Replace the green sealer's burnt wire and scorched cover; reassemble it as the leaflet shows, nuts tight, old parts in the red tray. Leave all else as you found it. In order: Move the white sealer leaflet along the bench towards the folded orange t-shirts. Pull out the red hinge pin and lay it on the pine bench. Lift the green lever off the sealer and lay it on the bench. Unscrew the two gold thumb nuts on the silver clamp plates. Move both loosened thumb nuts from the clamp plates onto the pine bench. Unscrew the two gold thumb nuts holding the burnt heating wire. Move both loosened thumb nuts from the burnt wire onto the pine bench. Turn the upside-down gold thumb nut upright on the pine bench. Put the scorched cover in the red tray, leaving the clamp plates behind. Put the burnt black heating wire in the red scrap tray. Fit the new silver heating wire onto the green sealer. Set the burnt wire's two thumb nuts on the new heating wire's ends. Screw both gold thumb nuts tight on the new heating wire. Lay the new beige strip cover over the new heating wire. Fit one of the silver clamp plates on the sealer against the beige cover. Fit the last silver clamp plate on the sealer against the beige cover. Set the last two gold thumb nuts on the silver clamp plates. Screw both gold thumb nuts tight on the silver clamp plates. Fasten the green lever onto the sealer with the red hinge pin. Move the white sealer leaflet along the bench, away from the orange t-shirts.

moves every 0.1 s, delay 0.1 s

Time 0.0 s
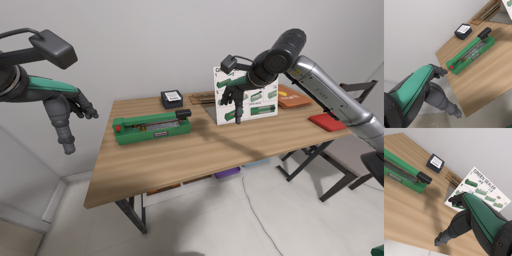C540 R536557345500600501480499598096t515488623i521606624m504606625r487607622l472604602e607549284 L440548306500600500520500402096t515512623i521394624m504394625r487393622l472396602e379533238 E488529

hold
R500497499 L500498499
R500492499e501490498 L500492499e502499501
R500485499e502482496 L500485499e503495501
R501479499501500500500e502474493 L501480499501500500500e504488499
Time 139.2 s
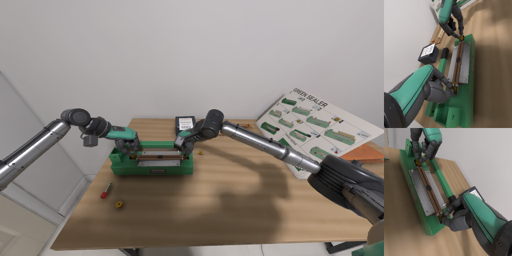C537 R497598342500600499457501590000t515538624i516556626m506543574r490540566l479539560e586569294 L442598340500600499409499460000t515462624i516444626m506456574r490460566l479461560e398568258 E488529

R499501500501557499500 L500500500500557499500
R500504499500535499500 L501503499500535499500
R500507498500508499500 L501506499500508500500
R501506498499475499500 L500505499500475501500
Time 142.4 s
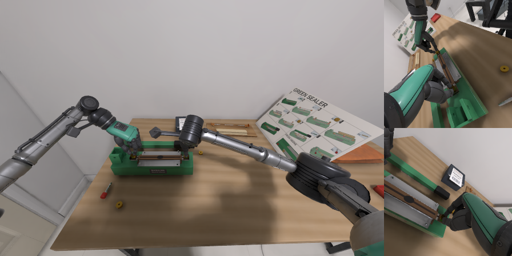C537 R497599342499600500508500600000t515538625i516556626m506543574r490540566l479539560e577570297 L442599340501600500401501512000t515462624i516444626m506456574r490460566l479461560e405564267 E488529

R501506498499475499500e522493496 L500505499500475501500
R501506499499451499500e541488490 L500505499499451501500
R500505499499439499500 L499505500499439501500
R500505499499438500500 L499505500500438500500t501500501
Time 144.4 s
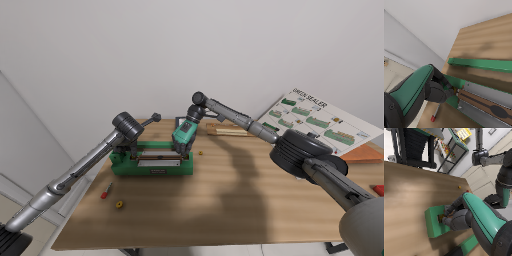C537 R497600342500600500437500423000t515537625i516556625m506543574r490540566l479539560e568557306 L442600341500600500576500435000t516462624i516444625m506456574r490460566l479461560e411580261 E488529

R501492501500518500500t501484499i499515499 L500491500500519500500t500517500i498481499
R500492500500536500500t500490500i499509500 L500491500500535500500t499508500i499491500
R500496499500549500500t500498501i500502501 L500494499500547500500t499501500i500501500e467491476
R500497499500554500500e546501482 L500495499501552499500t500497500i501505500e466488474
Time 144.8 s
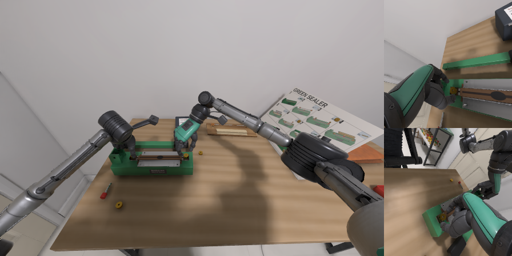C537 R497597342501600500413501450018t515523624i515570624m506543574r490540566l479539560e575558303 L442597340500600499548499412021t515477624i514427625m506456574r490460566l479461560e405578257 E488529

R500498499500554500500 L500495499501548499500
R500499499500554501500 L500496500501537499500
R499499499501553501500e522502486 L500497500501524499500i500501500
R499499499501553500500e510508491 L500499500500512499500
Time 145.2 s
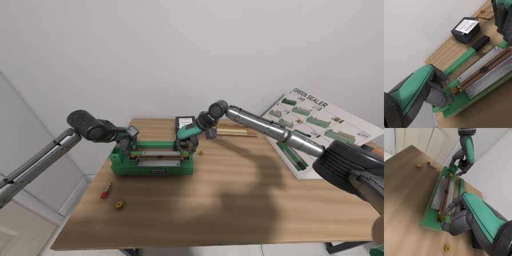C537 R498597342501600499403501525015t515525625i515568625m506543574r490540566l479539560e591558296 L442595340499600500489500401016t515474624i515431625m506456574r490460566l479461560e395574249 E488529

R499499499500553500500 L500500500500504499500
R499499500500555500500
R499498501501556499500
R499498500501556499500e467507515
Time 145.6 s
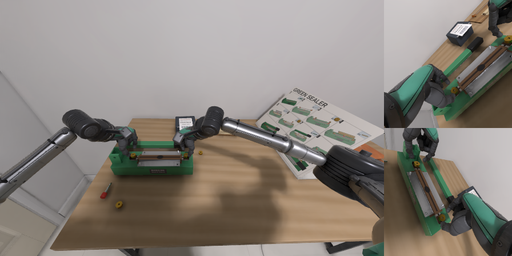C537 R497596341500600499448501585015t515525625i515568625m506543574r490540566l479539560e592561295 L442595340500600500482500402015t515474624i515432625m506456574r490460566l479461560e394573248 E488529

R500499500501551499500
R500499501501540499500e467502513
R500499500500527498500
R500499500499514498500
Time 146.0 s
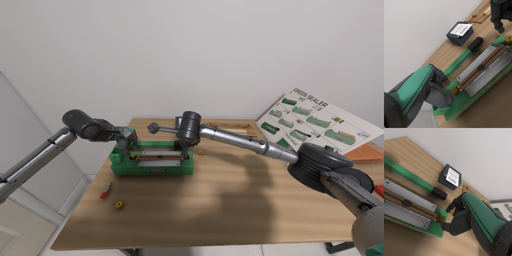C537 R497595342499600501511500599015t515525625i515568625m506543574r490540566l479539560e579563300 L442595340500600500483500402015t515474624i515432625m506456574r490460566l479461560e394573248 E488529

hold
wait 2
R500500499500500500500
hold
hold
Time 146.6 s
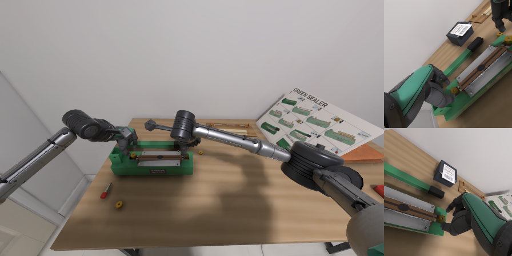C537 R497595342500600500518500598015t515525625i515568625m506543574r490540566l479539560e575563301 L442595340500600500483500402015t515474624i515432625m506456574r490460566l479461560e394573248 E488529

R500505500 L499505499500501500500
R500510499501500500500 L499510499
R500512499 L499512499
R500511499 L500511500
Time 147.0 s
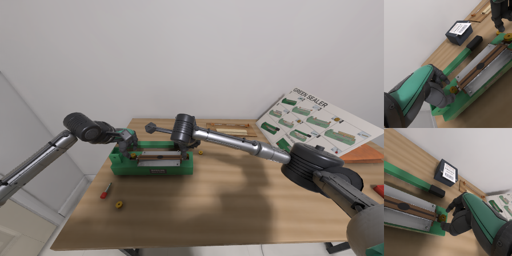C537 R497598341500600500518500598015t515525625i515568625m506543574r490540566l479539560e576564301 L442598340500600500482500402015t515474624i515432625m506456574r490460566l479461560e394574248 E488529

R501510500 L500510500
R501508500 L500509500
R500505500
L500502500
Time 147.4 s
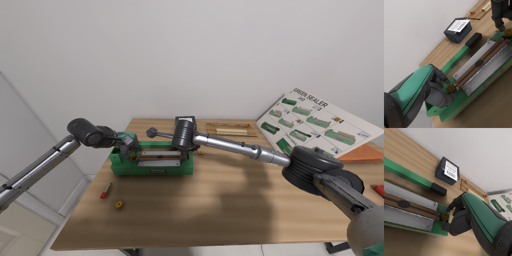C537 R497602341500600501518500598015t515525625i515568625m506543574r490540566l479539560e576566300 L442602340500600500482500402015t515474624i515432625m506456574r490460566l479461560e394575246 E488529

R500501499
L500501499
R500500500
hold
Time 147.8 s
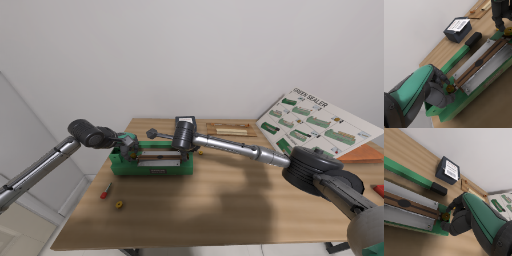C537 R497602341500600501518500598015t515525625i515568625m506543574r490540566l479539560e576566300 L442602340500600500482500402015t515474624i515432625m506456574r490460566l479461560e394575246 E488529

L500499500
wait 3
Rt500507500i500495500 Lt500496500i500504500
hold
Rt500507500i500495500 Lt500496500i500504500
Rt500501500i500495500 Lt500496500i500504500
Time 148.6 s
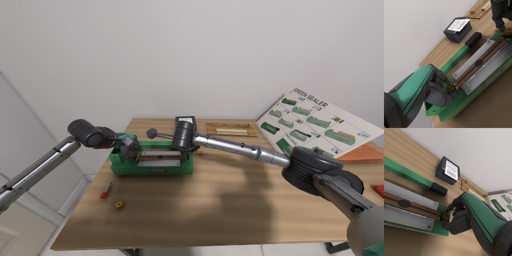C537 R497602341500600501518500598009t515530625i515565626m506543574r490540566l479539560e576566300 L442602340500600500482500402011t515472624i515434625m506456574r490460566l479461560e394575246 E488529

Ri500494500 Li500504500
Rt501509498i501493498m500500499l500500499 Lt499497500i500504500
Rt501517495i502487495m500500497r500500497l500500497 Lt500497499i500504499
Ri502487495 Lt501489497i502510497m500500497r500499498l500500498
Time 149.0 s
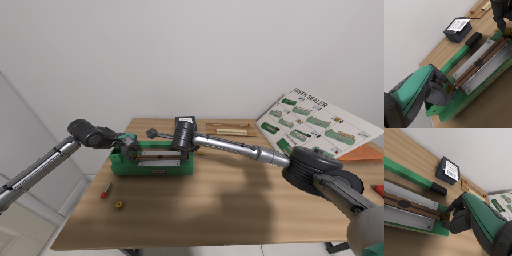C537 R497602342500600501518499598007t515530625i515562626m506543574r490540566l479539560e576566300 L442602340500600500482500402008t515469624i515437626m506456574r490460566l479461560e394575246 E488529

Rm500500497r500500497l501500497 Lt502482494i503517494r500500497
Rm500500497r500500497l501501497 Lt502481493i503518493m500500497l501500497
R500499500500496500500t501517494i503485495m500500497 L500499500500496500500t502481494i503519493m500500497r500500497
R500499500500490500500t501519493i503483494m500500497r500500497l500500498 L500499500500489500500m500500497r500500497l501499498
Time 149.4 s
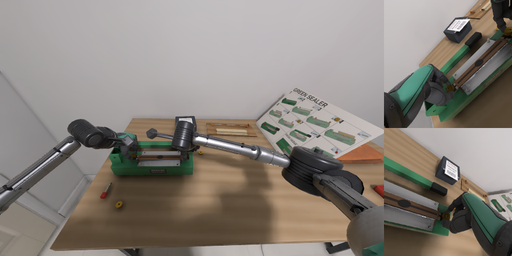C537 R497602341500600500518500598005t515532625i515562625m507544571r490540562l479539556e576566300 L442602340500600500482500402005t515467624i516438625m507456572r490460563l479461558e394575246 E488529

R500498500500485500500t501521493i503481493m500500497r500500497l500500498 L501499500500484500500m500500497l500500498
R500498500500482500500m500500497l500500498 L501498500500481500500m500500497r500500497l500500498
R500498500500481501500m500500497r500501498l500501498e517492496 L500498500500481500500
R500497500500482501500m500500497r500501498 L500498500500481500500t503481493m500500497r500499497l500499498
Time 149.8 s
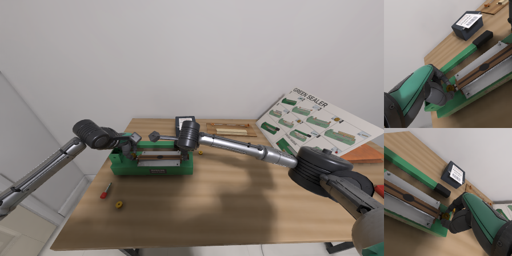C537 R497602341500600500500500600005t517532625i515562625m507544567r490540559l479540553e581565298 L442602340501600500502500400005t515467624i516439625m507456568r491460560l479460555e396577247 E488529

R501496500500483500500 L500497500500483501500
R502495500500485500500 L500496500500486501500m500500497l500499498
R502492500500489500500t498520493m500501498r499501499l500501499 L501492498r499499499l500499498
R503487500 L501488494500500500500
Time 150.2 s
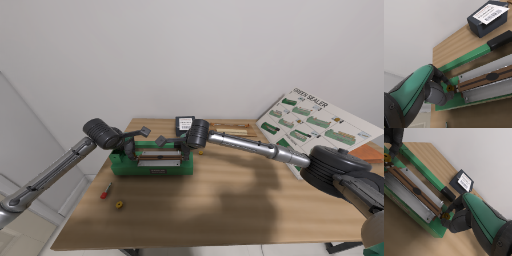C537 R497602341500600500475500597005t517533625i515562625m507544564r491541557l479541552e586563297 L442601340500600500526500403005t515467624i516439625m507456565r491459558l479459553e399578250 E488529

R511489501500502500500 L500490483500513500500m500499499r499499499
R526497501500508500500i503481493r500502499 L500498468500528500500
R536512500499512500500t500509497i502489496 L501508458500538500500
R536526500500513500500t501508497i501491497m500500502r500501501l500500501 L502517455500542500500t503482494r500499499
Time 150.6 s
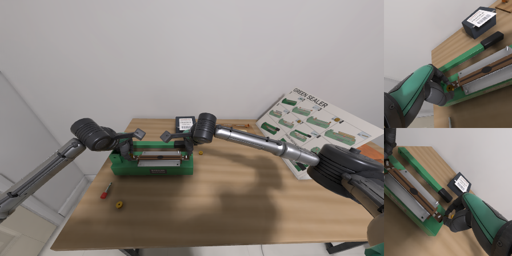C537 R502598342500600501475499597000t515539623i516558624m507545562r490542556l478542551e591561295 L442598334500600500510500400005t515467624i516438625m507455563r490458557l478458551e394577244 E488529

R532534500500512500500t502509497i502490496 L501527461500537500500
R528537500500511500500t502508497i501493497e516505486 L500537471499527499500
R523533501500509500500t502509497i502492497e512503489 L500538482499517499500e492495479
R516524501500506499500t500498503i499503503m499499510r500497509l501497508 L500530490500509499500
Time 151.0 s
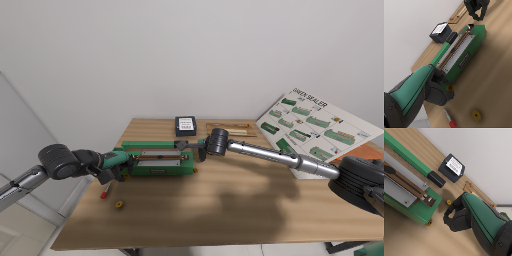C537 R515610342499600500492500600000t515542622i517553623m507545564r490543557l478542552e599563289 L442608318499600500460500408005t516467624i516439625m507455563r490458556l478458551e384572227 E488529

R509516500 L500520496500504500500
R503512499t500500502i499501502 L500514498
R501508500500500500500t500503500i500496500l500500502 L500509499
Rt501506498i501495498l500501500 L500504499500500499500
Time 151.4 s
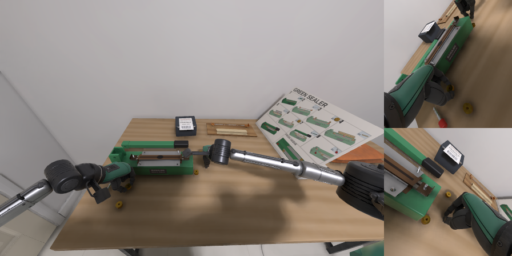C537 R520619342500600500497500600000t515541625i516556626m506544573r490540566l479538560e601565286 L442618316499600500452500412005t516467624i516439625m507455563r490457556l478458551e384572224 E488529

Rt501513495i502488495m500500498r500501498l500501498
Rt502520492i504481492m500500497r500500497l501500497 L500500500
R500499500t502520492i504480492r500500498l501500498 Lt503486495i502514495
R500494500500502500500t502511495i502488495m500500499 Lt501495499i500505499
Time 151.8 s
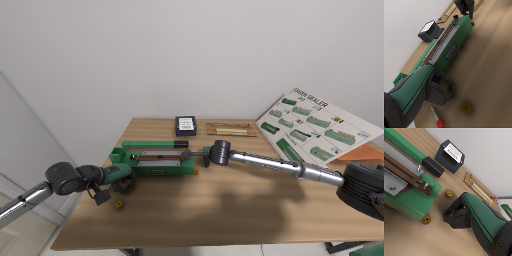C537 R520619342500600500497500600000t515544624i516553625m506544572r490540564l479539558e601565286 L442619315500600500452500412005t516467624i516439625m507455563r490457556l478458551e384573223 E488529

R499489500500504500500t501494500i500503499m500500502r500500502l500500501 Lt500501500i500499500
R496487498500505500500t501483501i499514500l500500502 Lt499501500i500498500
R493489495500505500500t500483501i498515501m500500502r500500502 Lt499501500i500498500
R491493493500504500500i499512501m500500502 Lt500502500i500498500
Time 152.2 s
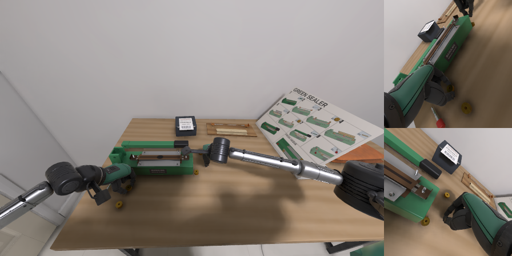C537 R519616342500600500502500600000t515539624i516556625m506544573r490540565l479539558e600565287 L442619315500600500452500412008t516469624i516437625m507455563r490457556l478458551e384573223 E488529

R489496492500504500500m500500501 L500498500t500503500i500496500
R489498492500504500500 L500492500
R489499492500504500500 L500485500t500503500m500501503r500501502l500501501
R489499492500504500500 L500483500i499499500m500501506r500503503l500501504
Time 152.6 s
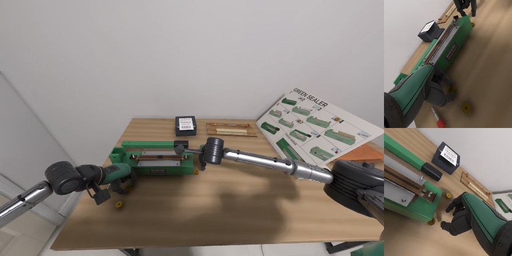C537 R515614339500600500508500600014t515526625i515568626m506544574r490540566l479539559e596567289 L442618315500600500452500412013t515472624i516434625m507455563r490457556l478458551e384572224 E488529

R489498491500505500500 L500484500t500501500i499500500r500502506l500501503
R489498492500504500500 L500489500m500500506r500501504l501501505
R490498493500503500500 Lm500500502l501501504
R494499495500502500500 Lm499500502r500500502l501501504
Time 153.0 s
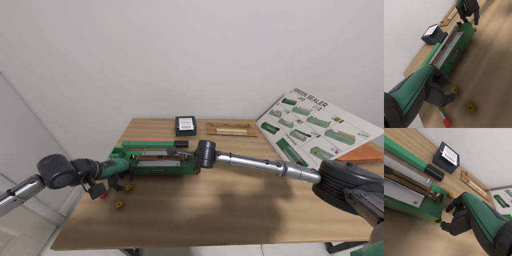C537 R511613335499600501514499599015t515526625i515568626m506544574r490540566l479539559e591569291 L442612315500600500453500412014t515474624i515433625m507456569r490460561l478460555e383570224 E488529

R498500498 Lm499500502r500500502
R499500499 Lm500501503r500500502
Lm500500502r500500502l500500501
L500499500m500500502r500500502
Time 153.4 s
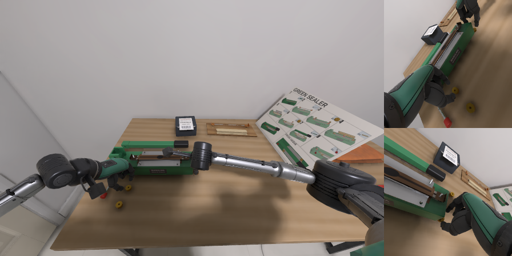C537 R509613334499600501516499599015t515526625i515568626m506544574r490540566l479539559e589570292 L442612315500600500452500412014t515474624i515433625m506457573r490460564l479461559e383570224 E488529

Lr500500502
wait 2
R500504500
R500509500
R500511499499501500500
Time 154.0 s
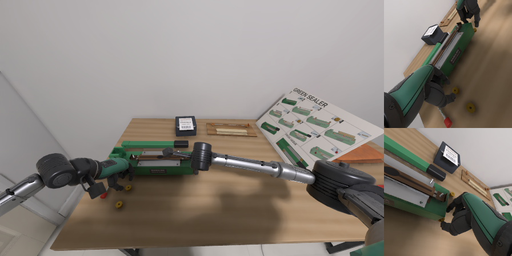C537 R509614334500600501516499599015t515526625i515568626m506544574r490540566l479539559e589570292 L442612315500600500452500412014t515474624i515433625m506457574r490460566l479461559e383570224 E488529

R500511500
R500510500e500500500
R500509500
R501505500
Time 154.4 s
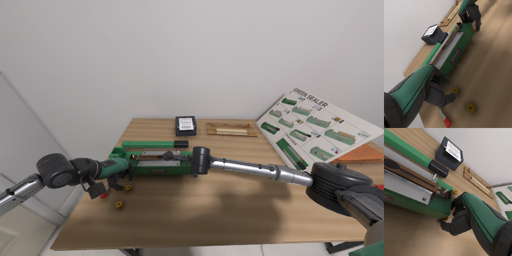C537 R509619334500600500517500599015t515526625i515568626m506544574r490540566l479539559e589571291 L442612315500600500452500412014t515474624i515433625m506457574r490460566l479461559e383570224 E488529

R500503499
hold
Ri499501500
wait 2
Rt500506500i500495500
hold
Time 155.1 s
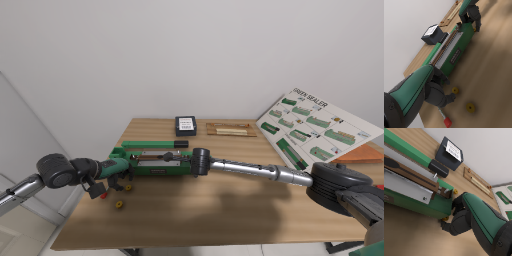C537 R509619334499600500517500599014t514526625i515568625m506544574r490540566l479539559e589571291 L442612316500600500452500412014t515474624i515433625m506457574r490460566l479461559e383570225 E488529

Rt501506500
Rt501506500i501493500
Rt500505500i501493500
Rt500501499i501495499
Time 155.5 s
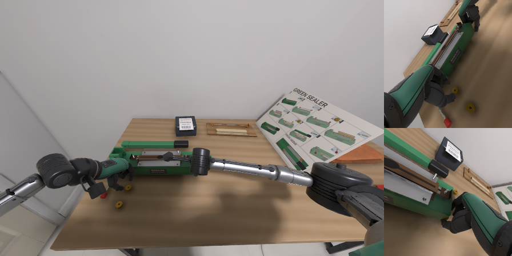C537 R509619334499600501517499599008t515532625i515566626m506544574r490540566l479539559e589571291 L442612315500600500452500412014t515474624i515433625m506457574r490460566l479461559e383570224 E488529

Rt500504498i501493498m500500499
Rt500508497i501490496m500500497r500500497l500500498
R501501498t501508498i501491497
R503497498499499499500m500500497r500500497l501500497
